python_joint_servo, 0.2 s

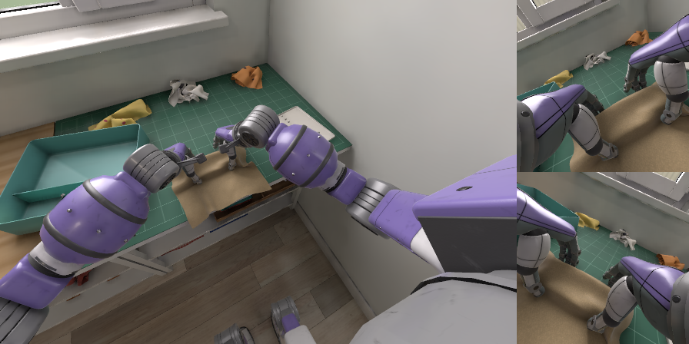R joints 49 25 -32 103 25 -69 32, 538 -82 20, 1 21 -98, 99 16 4, 72, tips 16 2 124, 21 102 125, 4 77 126, -12 75 122. L joints 65 27 -61 103 16 -72 68, 529 15 20, 4 -21 -98, -100 -2 -4, 59, tips 15 -3 124, 21 -77 125, 4 -78 126, -12 -76 122. Torso joints 429. Base. Head -23 56. Camera 152 -28 499, 51 -22 -83, -40 -92 0
right.servo_j([0.860, 0.430, -0.563, 1.802, 0.437, -1.199, 0.552])
right.gripper.move(0.072)
right.move_thumb(0.016, 0.002, 0.124)
right.move_index(0.021, 0.102, 0.125)
right.move_middle(0.004, 0.077, 0.126)
right.move_ring(-0.012, 0.075, 0.122)
left.servo_j([1.139, 0.465, -1.067, 1.805, 0.285, -1.250, 1.195])
left.gripper.move(0.059)
left.move_thumb(0.015, -0.003, 0.124)
left.move_index(0.021, -0.077, 0.125)
left.move_middle(0.004, -0.078, 0.126)
left.move_ring(-0.012, -0.076, 0.122)
torso.move(0.429)
base.move(0.000, 0.000, 0.000)
head.move(-0.409, 0.983)

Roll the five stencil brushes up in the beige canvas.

right.servo_j([0.859, 0.430, -0.563, 1.801, 0.437, -1.200, 0.553])
right.gripper.move(0.057)
right.move_thumb(0.015, 0.006, 0.124)
right.move_index(0.021, 0.104, 0.125)
right.move_middle(0.004, 0.072, 0.125)
right.move_ring(-0.012, 0.070, 0.122)
left.servo_j([1.137, 0.464, -1.068, 1.803, 0.287, -1.251, 1.196])
left.gripper.move(0.043)
left.move_thumb(0.015, -0.007, 0.124)
left.move_index(0.021, -0.072, 0.125)
left.move_middle(0.004, -0.072, 0.125)
left.move_ring(-0.012, -0.071, 0.122)
